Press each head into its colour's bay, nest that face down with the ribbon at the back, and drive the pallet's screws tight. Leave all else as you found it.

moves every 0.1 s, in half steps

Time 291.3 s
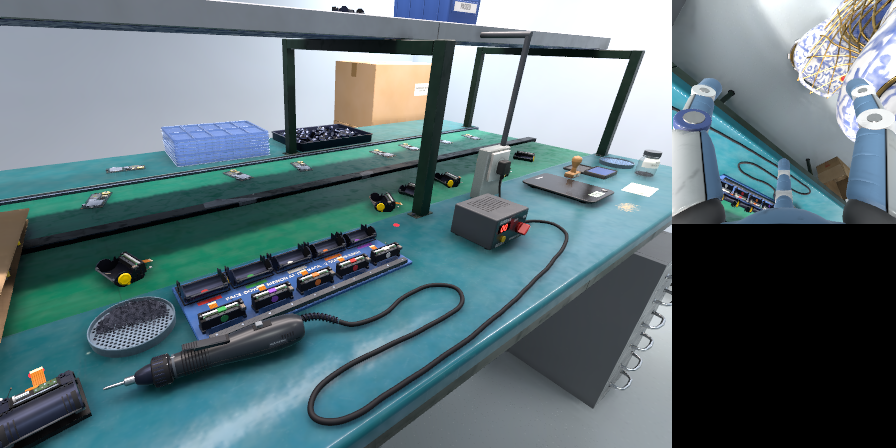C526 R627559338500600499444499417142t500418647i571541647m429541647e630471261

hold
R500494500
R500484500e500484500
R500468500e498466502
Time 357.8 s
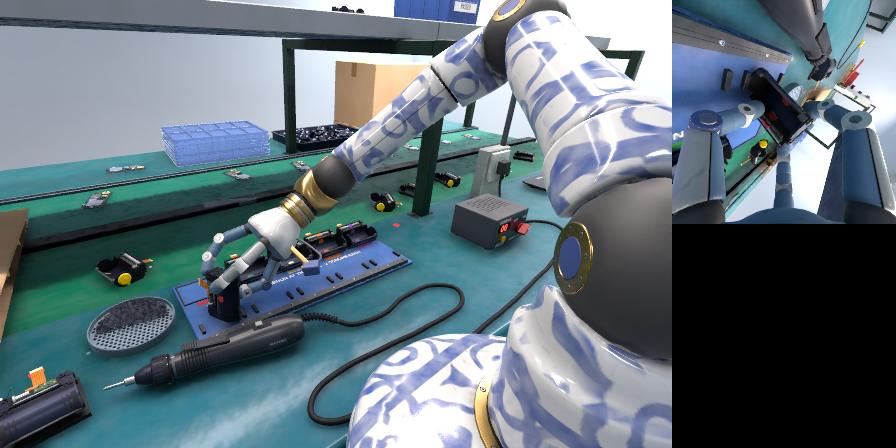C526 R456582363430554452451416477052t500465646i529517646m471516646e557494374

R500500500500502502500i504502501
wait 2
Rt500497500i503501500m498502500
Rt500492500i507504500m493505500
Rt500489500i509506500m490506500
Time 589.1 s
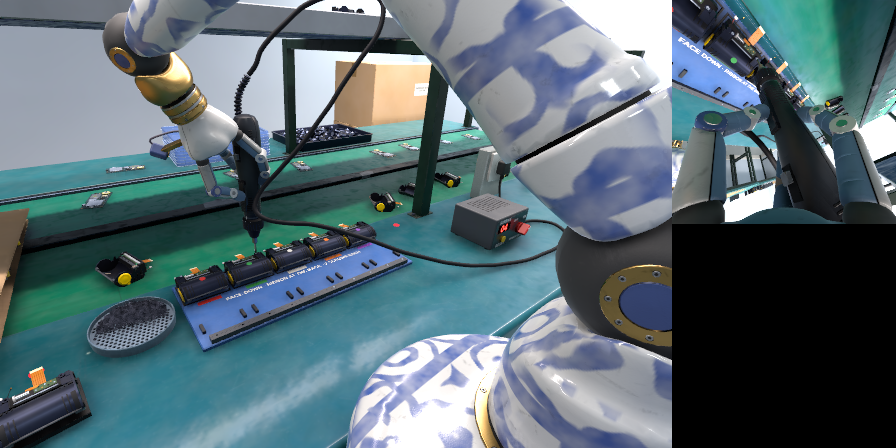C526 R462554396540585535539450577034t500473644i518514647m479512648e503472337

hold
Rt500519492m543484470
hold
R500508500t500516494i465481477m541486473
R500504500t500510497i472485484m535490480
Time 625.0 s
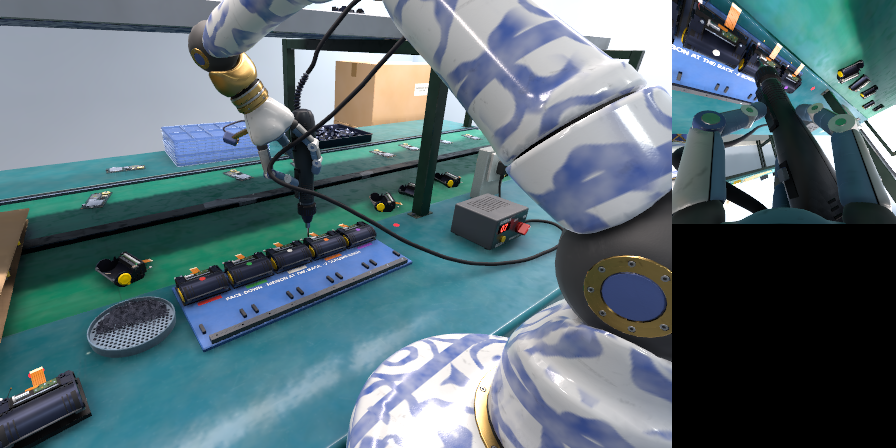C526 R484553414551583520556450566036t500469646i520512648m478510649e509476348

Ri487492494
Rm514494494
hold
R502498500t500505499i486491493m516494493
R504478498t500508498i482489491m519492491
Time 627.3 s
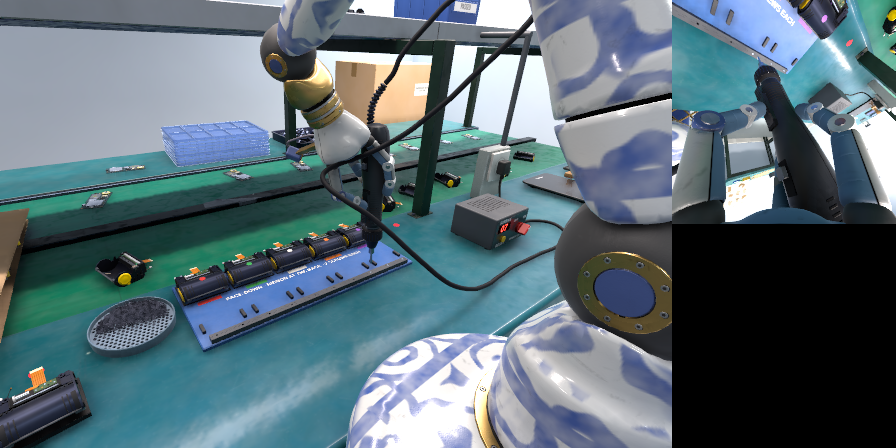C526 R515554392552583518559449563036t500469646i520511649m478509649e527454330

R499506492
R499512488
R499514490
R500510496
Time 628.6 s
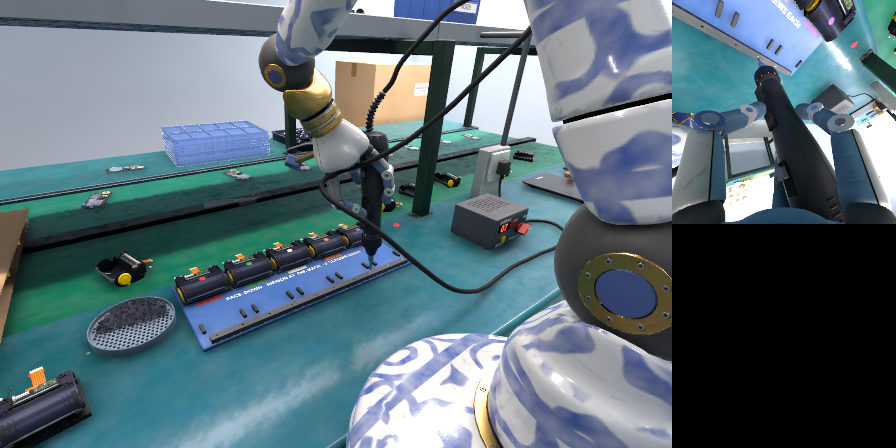C526 R515556391552583518559449563036t500469646i520511649m478509649e526455331

R478458534
R466456555500500498500
R455464571
R449472578500498498500
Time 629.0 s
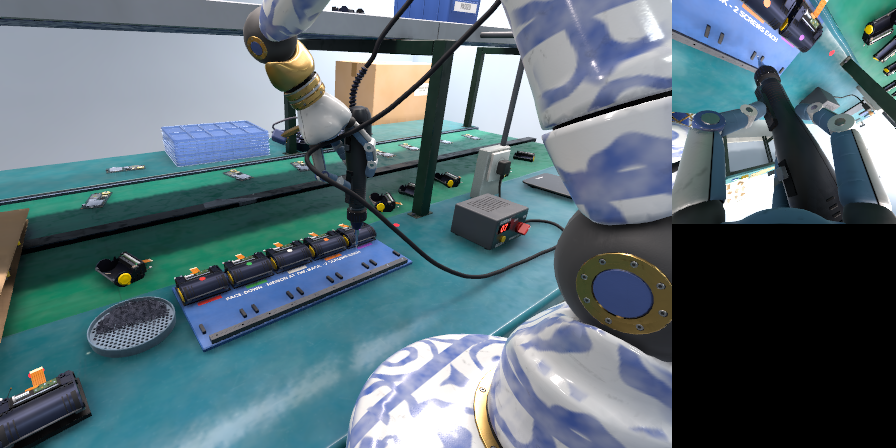C526 R507548403553583517559449563036t500469646i520511649m478509649e524459336

R449484580
R451492576500500498500
R458502565
R466508555
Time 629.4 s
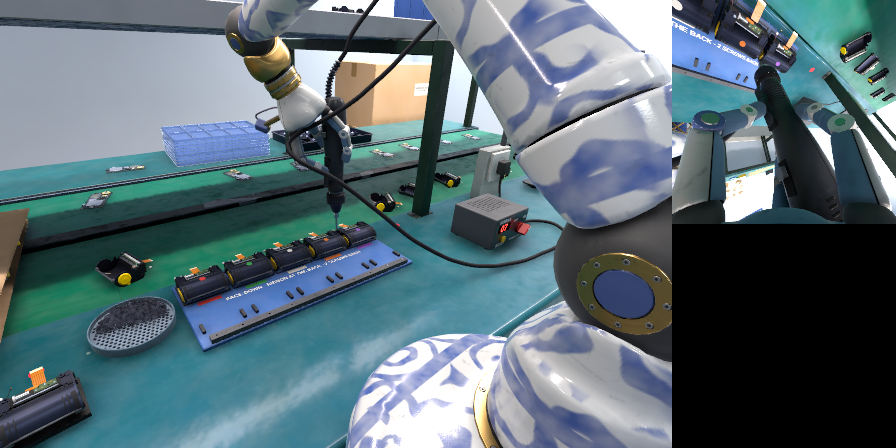C526 R497548417553583516559450563036t500469646i520511649m478509649e516470347

R478510536
R487510521
hold
R498500502
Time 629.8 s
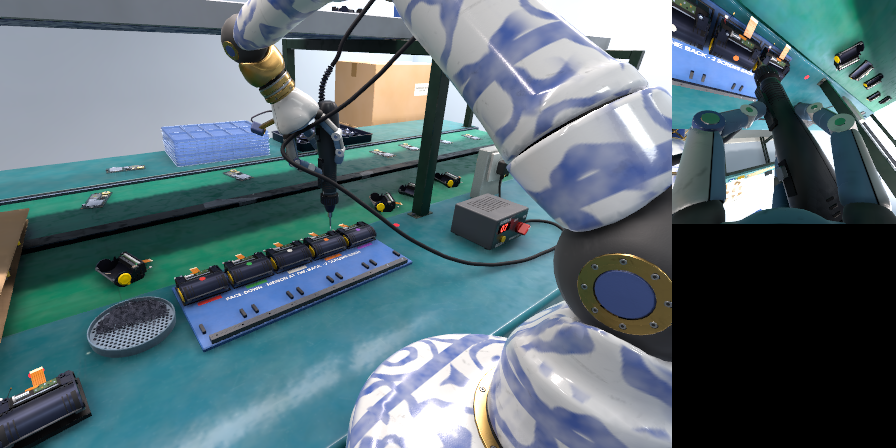C526 R495550421553583517559449563036t500469646i520511649m478509649e513476351

R500496500502500500500
hold
hold
hold
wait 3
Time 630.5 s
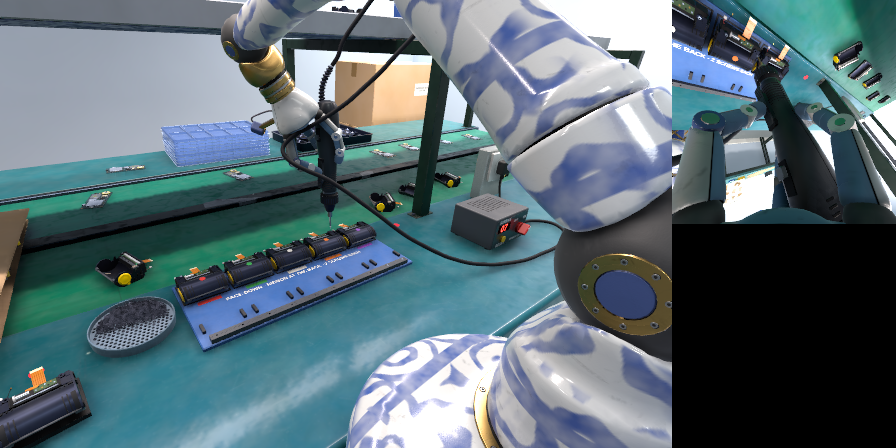C526 R495550422553583518559449563036t500469646i520511649m478509649e513476351

R496500498
R494502498
R494502500
R498502500
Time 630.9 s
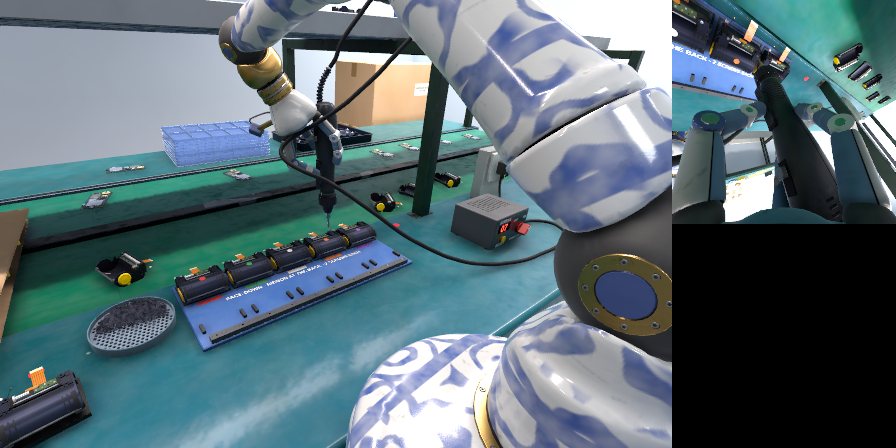C526 R494551422553583518559449563036t500469646i520511649m478509649e512477351

R500504498
R500508498
hold
R500500500
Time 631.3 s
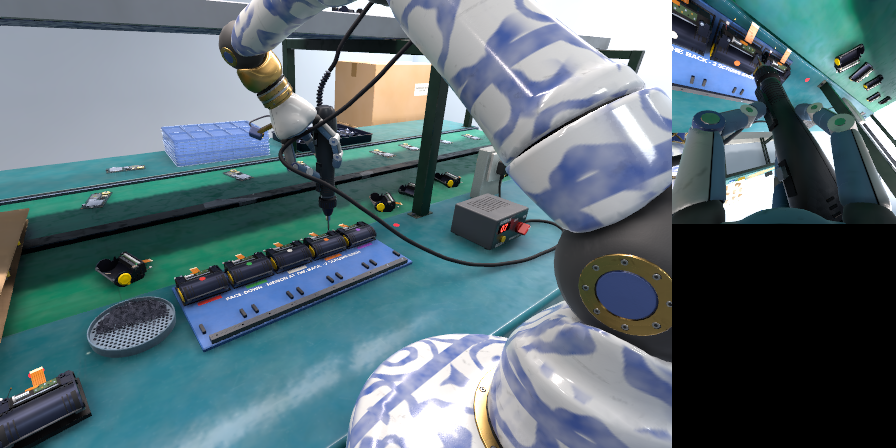C526 R494552422553583518559449563036t500469646i520511649m478509649e512477351

hold
hold
R500504500t500516495i473485484m528487484
R500508500t500526489i463479473m538481473
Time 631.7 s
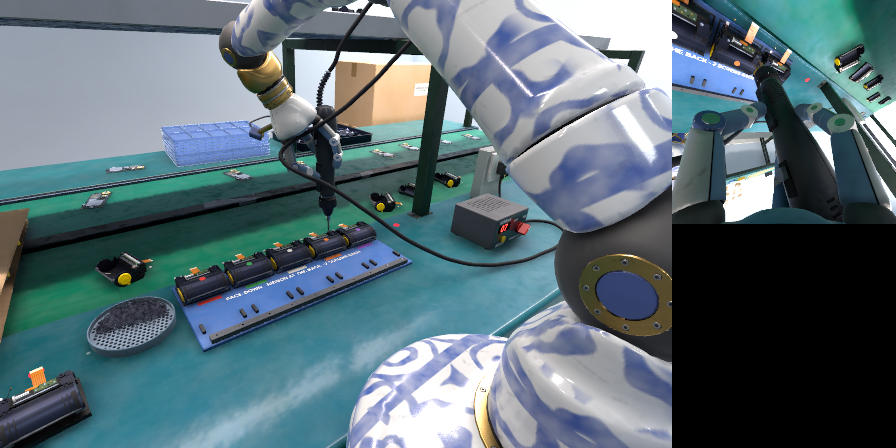C526 R494553422553583518559449563035t500470646i519512648m478509649e512477351

R500510500t500527488i461477470m540480470
R500510500t500526488i461477470m541480470
R500510500
Rm541480470
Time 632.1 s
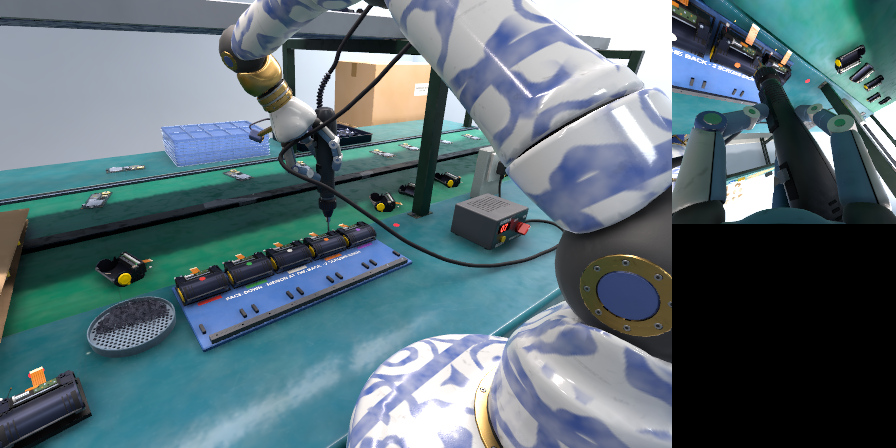C526 R494554422553583518559449563033t500472645i519512648m478509648e511478351

R500508500
hold
R500508500
hold
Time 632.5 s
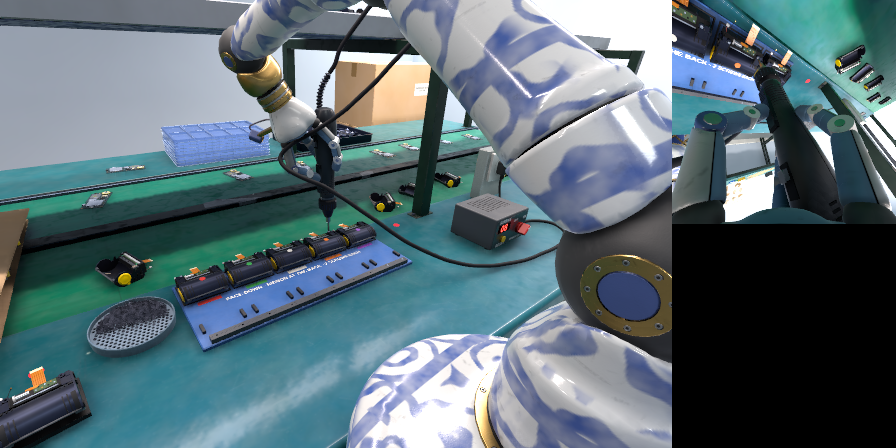C526 R494554422553583518559449563033t500473645i518512648m478509648e511478351

R502510500
hold
hold
hold
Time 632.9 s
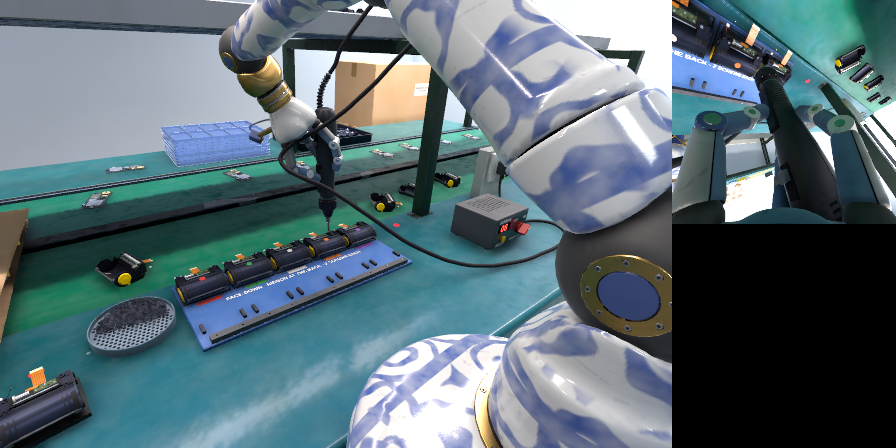C526 R494554421553583518559449563033t500473644i518513648m478509648e511478351

hold
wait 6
R500504500t500519492i467479477m535483477
R500500500t500513496i474482484m529487484
R502500500t500510497i478485487m525489487
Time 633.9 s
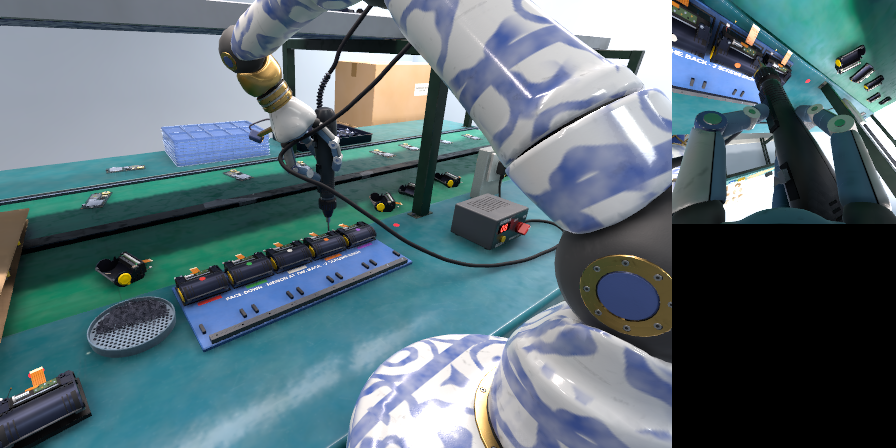C526 R494554422553583518559449563033t500472645i519513648m478509649e511478351

R502500500t500508498i480487489m522491489
Rt500507498i482488491m520492491
Rt500506499i484489492m518493492
Rt500505499i485490493m517494493
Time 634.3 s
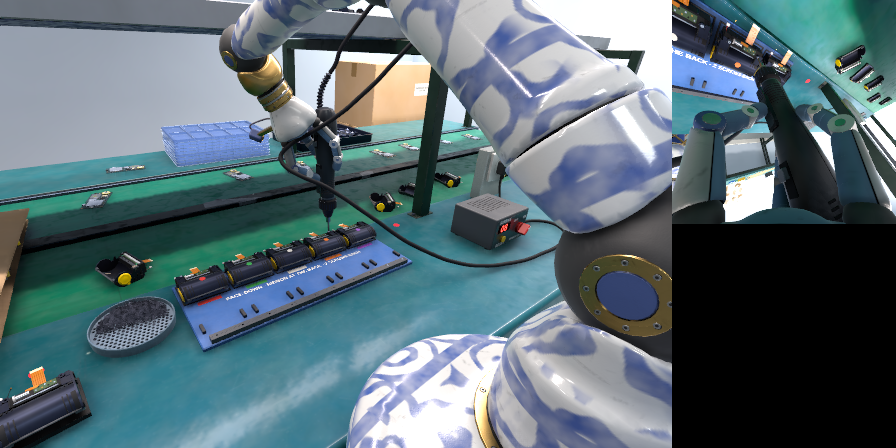C526 R494553422553583518559449563035t500470645i519512649m478509649e511477351

Rt500505499i486491493m516494493
Rt500505499i486491494
Rt500504499i487491494m515494494
R502498500t500505499i485490493m517494493
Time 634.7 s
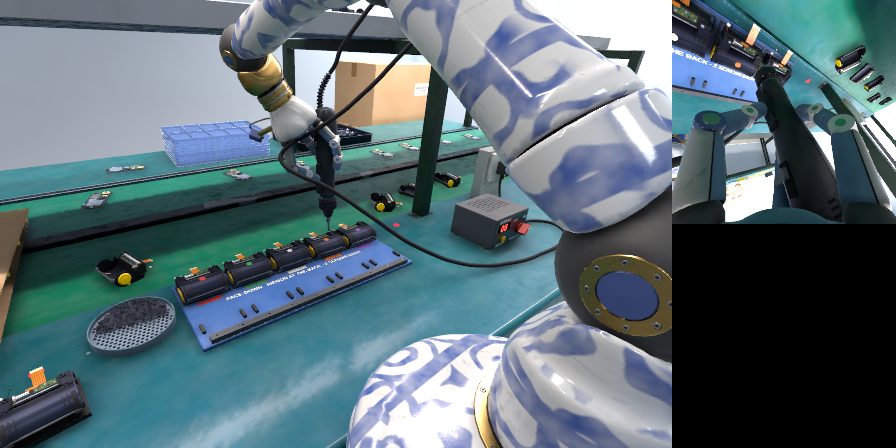C526 R494553421553583518559449563036t500470646i520512649m478510649e511477351

R504478498t500508498i482488491m520492491e512490499
R513460491t500509498e519476491
R540464471500502500500m520492491
R565482449500504502500i481489491
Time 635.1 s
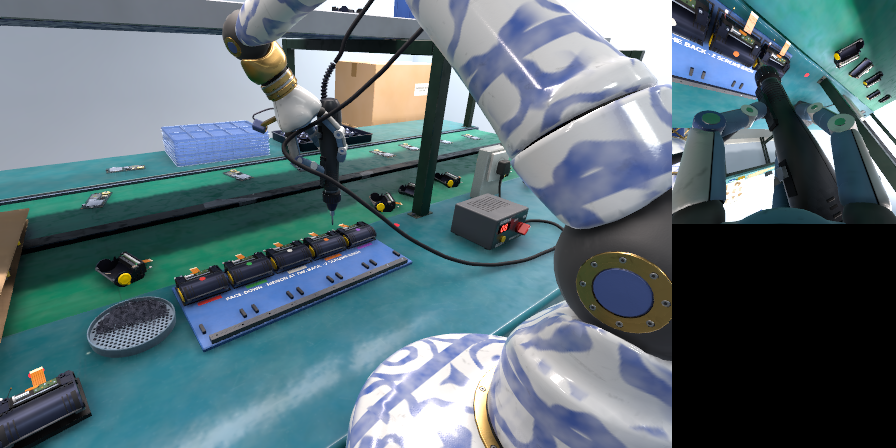C526 R496549420553583518559449563036t500469646i520512649m478509649e515472349

R576496441
R578502438500504502500
R570510443500504500500
R563514452500504500500
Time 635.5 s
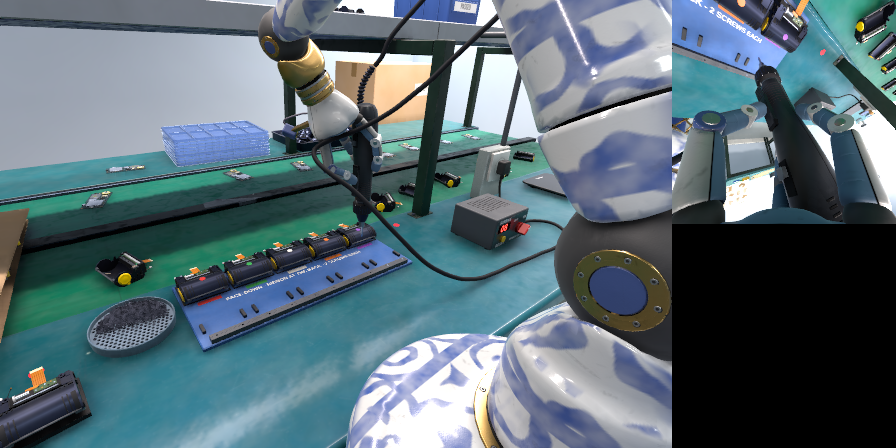C526 R512549408552584517561450561036t500469646i520512649m478509649e525459339

R551518460
R544520465498502500500
R532516474
R521510483
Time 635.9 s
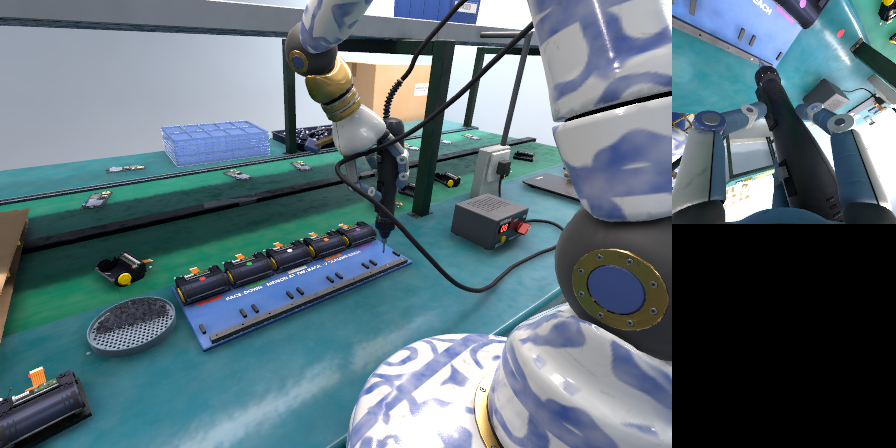C526 R523554400552584516562450560036t500469646i520512649m478509649e529455334

R511504491500502498500
hold
hold
hold
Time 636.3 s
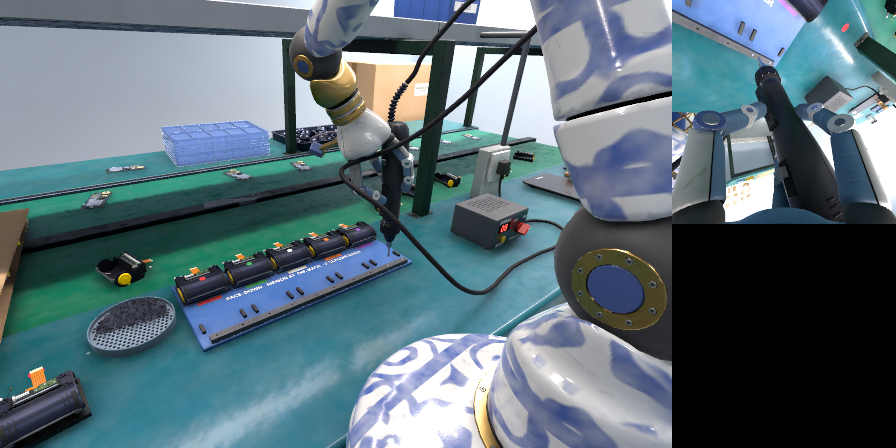C526 R524554398553584516563449559036t500469646i520512649m478509649e530455333

hold
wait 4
R499504490
R497510484
R497512488
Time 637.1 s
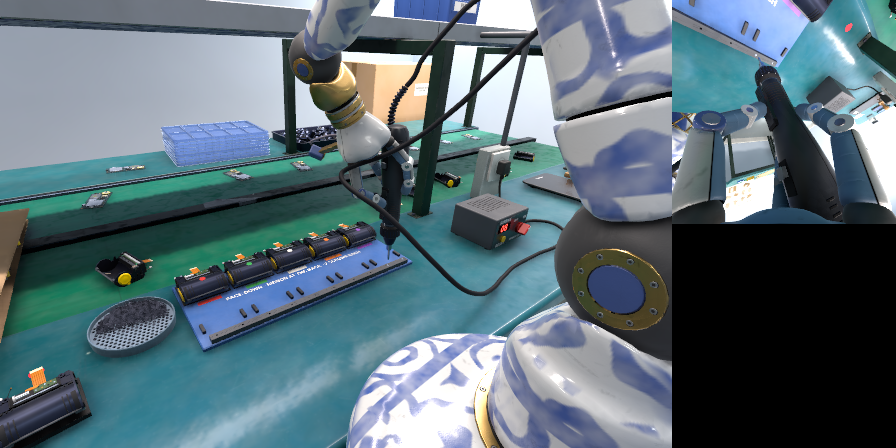C526 R524556397553584516563449559036t500469646i520512649m478509649e529455333

R500510496
R500508500
R500506500
hold
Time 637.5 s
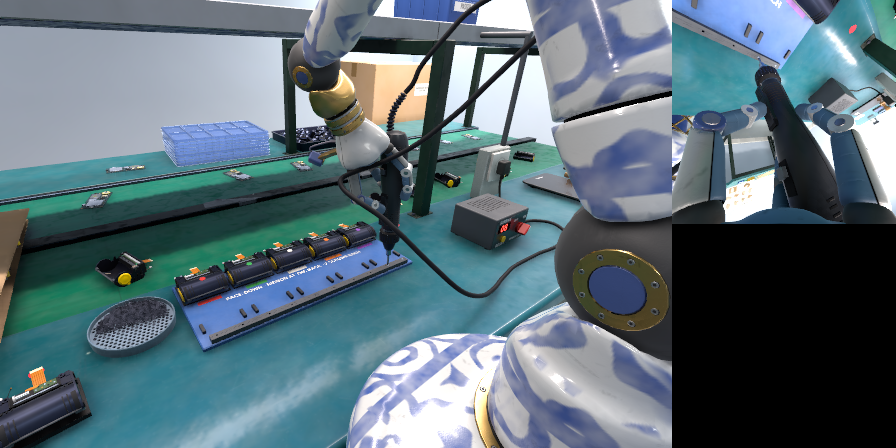C526 R524558396553583516563449559036t500469646i520512649m478509649e529456334

hold
hold
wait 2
R498484504
R493466511498500500500
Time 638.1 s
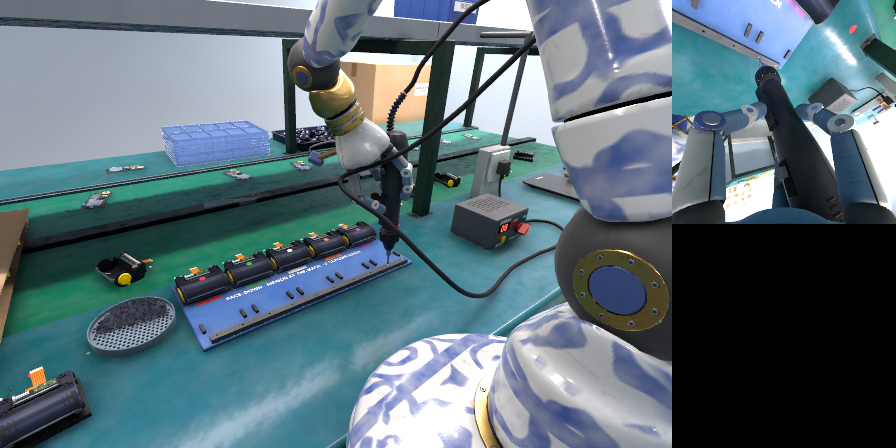C526 R524557397553583516563449559036t500469646i520512649m478509649e529456334

R476456532
R462458553
R451466568e481534545
R447472574
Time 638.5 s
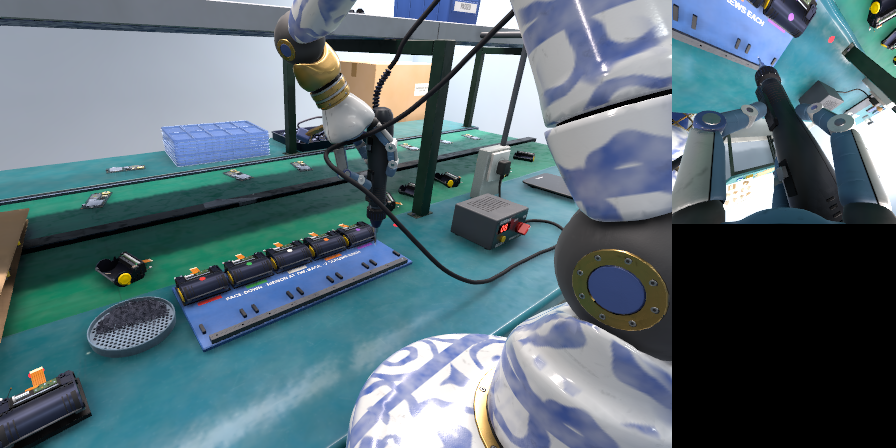C526 R516549406552584515563450560036t500469646i520512649m478509649e527459339

R445482576500500500500
R445492572
R454502561
R463508549
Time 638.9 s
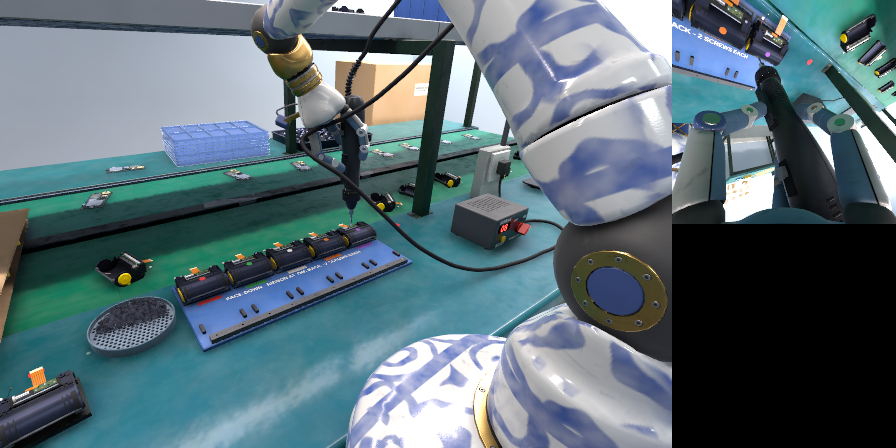C526 R505547421552584514563451560036t500469646i520512649m478509649e519471350

R476510532
R485512519
hold
hold
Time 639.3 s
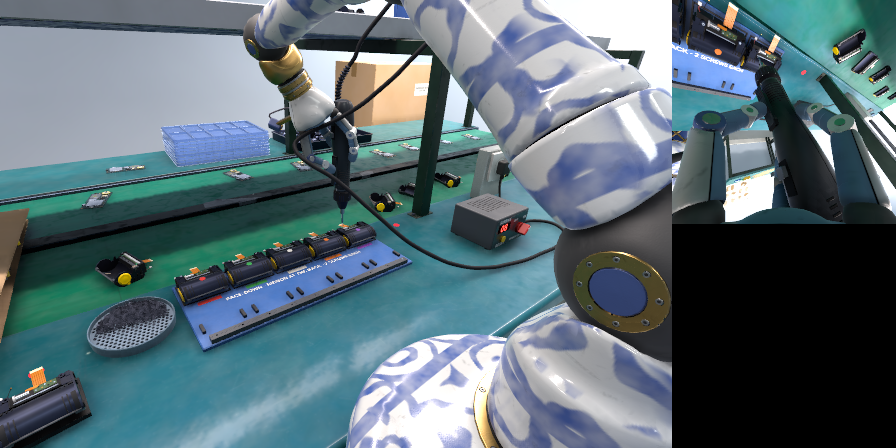C526 R502550426552584514563451560036t500469646i520512649m478509649e516477354

hold
hold
R500498500
hold
hold
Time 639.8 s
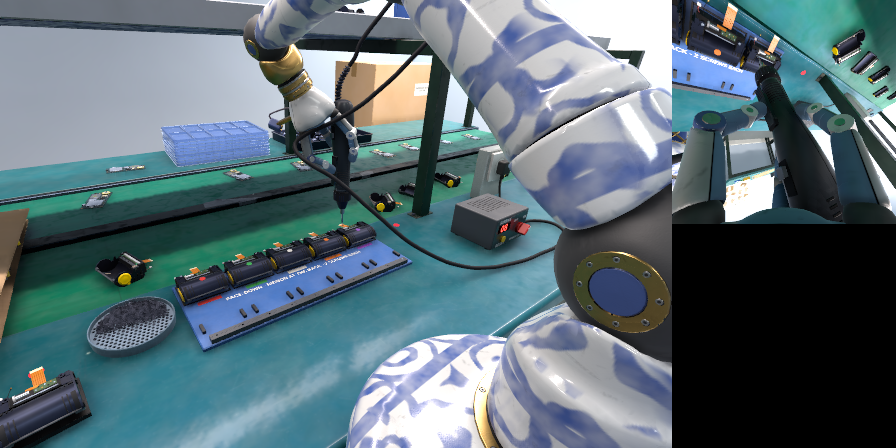C526 R502550426552584515563450560036t500469646i520512649m478509649e516477353

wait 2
R496500498
R492502499
hold
R498500500
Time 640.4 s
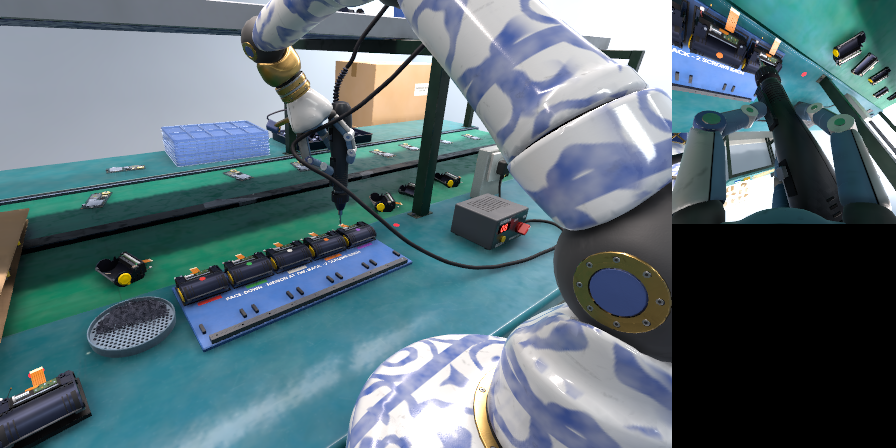C526 R501551426552584515563450560036t500469646i520512649m478509649e515477354

R500504500
R500508500
hold
hold
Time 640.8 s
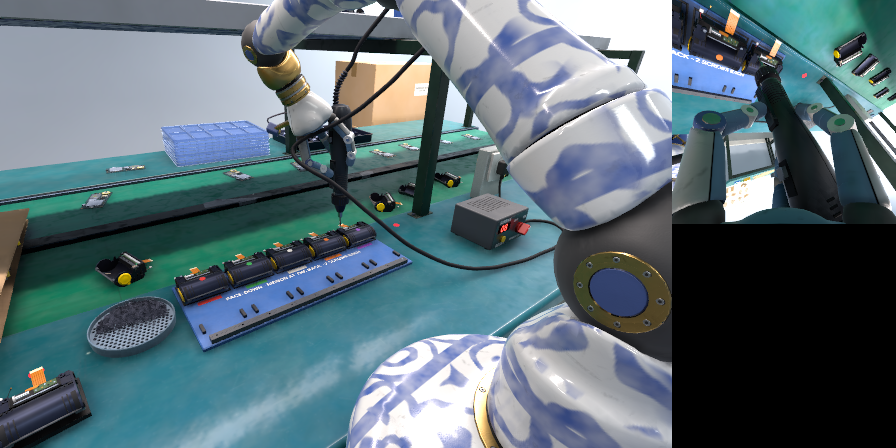C526 R501552426552584515563450560036t500469646i520512649m478509649e515478354

hold
R500504500t500512496i478487488m524490488
R500508500t500521491i467481478m534484478
R500510500t500527487i461477469m541480469
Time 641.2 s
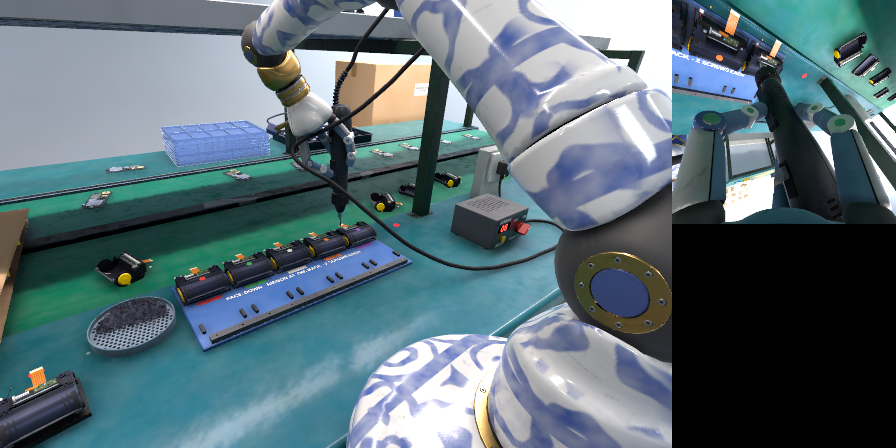C526 R501553426552584515563450559035t500471645i519512649m478509649e515478354

R500510500
R500510498
hold
R500508500t500524489i462476470
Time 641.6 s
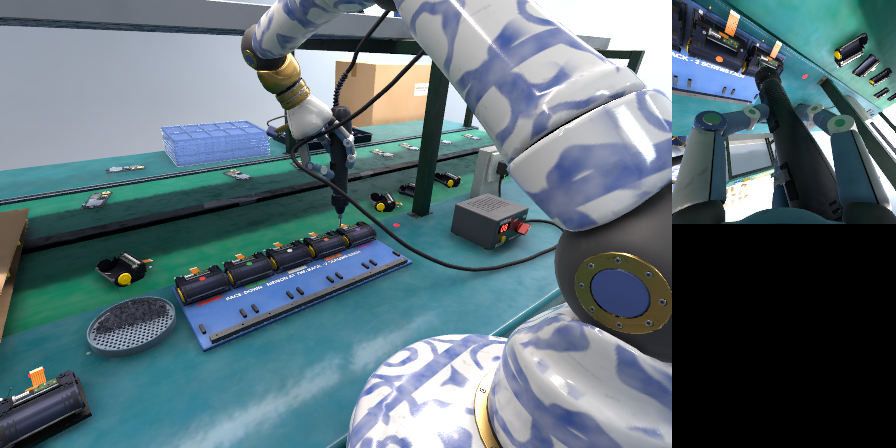C526 R501554426553584515563450559033t500473644i518512648m478509648e515478354

R500508500
hold
hold
R500508500
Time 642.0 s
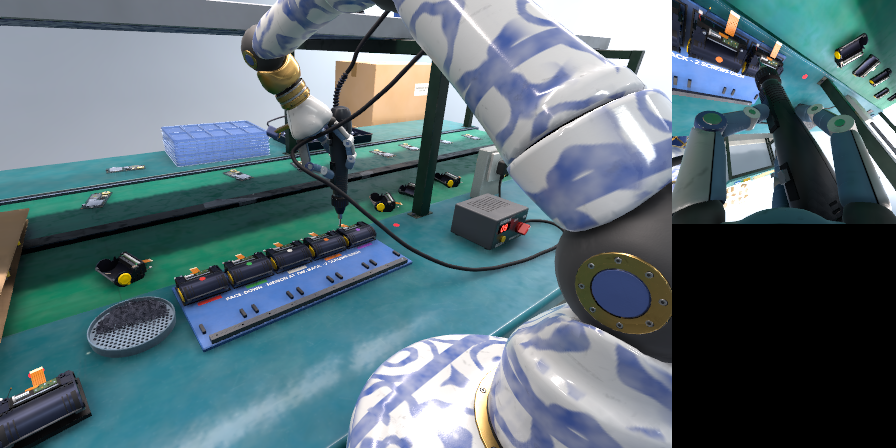C526 R501554426553584515563450559033t500473644i518513648m478509648e515478354

hold
hold
hold
hold
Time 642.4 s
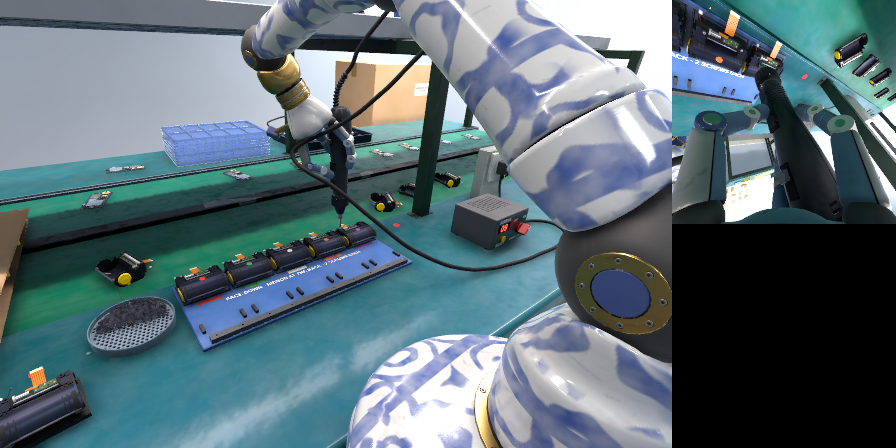C526 R501554426553584515563450559033t500473644i518513648m478509648e515478354

hold
hold
hold
hold
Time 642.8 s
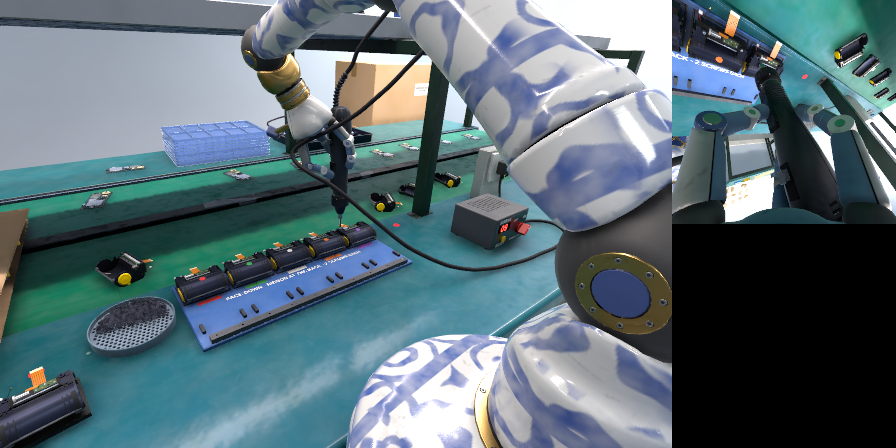C526 R501554426553584515563450559033t500473644i518513648m478509648e515478354

hold
hold
hold
R500504500t500519493i467479477m536483477
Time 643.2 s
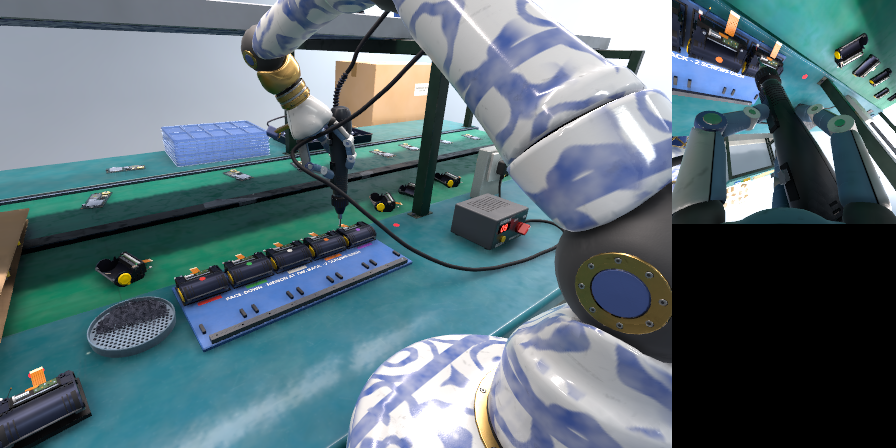C526 R501554426553584515563450559033t500473644i518513648m478509648e515478354

R500500498t500513496i473483484m529487484
R500500498t500510497i477485487m525489487
Rt500508498i480487489m522491489
R500500500t500507499i482488491m520492491
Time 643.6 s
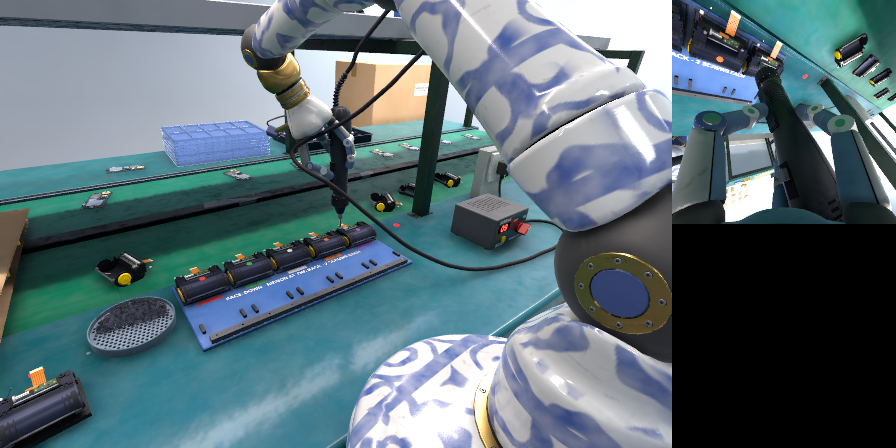C526 R501554426552584515563450559035t500471645i519513648m478509649e515478354

Rt500505499i484489492m519493492
Rt500505499i485490493m518494493
Rt500505499i486490493m517494493
Rt500504499m516494493
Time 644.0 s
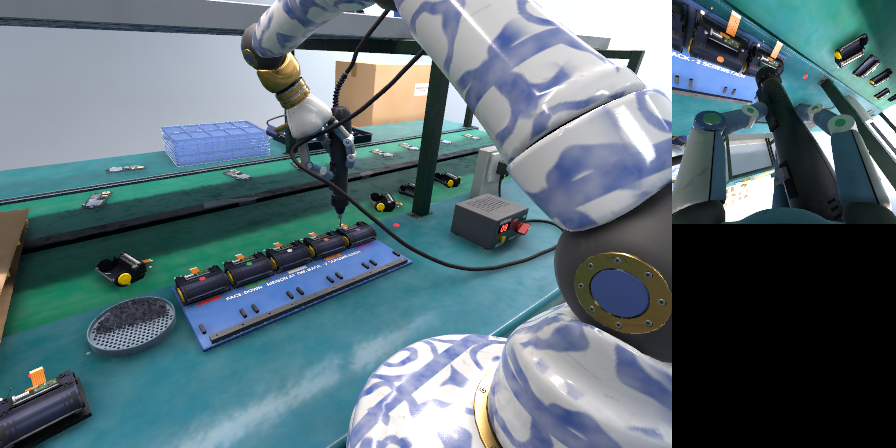C526 R501553426552584515563450560036t500470646i520513649m477510649e515478354

Ri487491494m516494494
Rm515494494
Rt500504499m515495494
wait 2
Rt500503500i488491494
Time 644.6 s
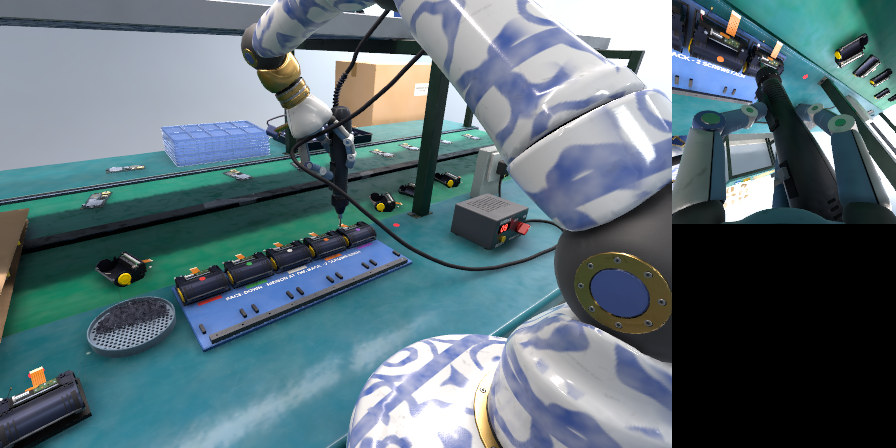C526 R501553426552584515563450560036t500470645i520513649m477510649e515478354

hold
R502492500t500506499i484489492m518493492
R506470496t500509498i481488491m520491491
R523458484
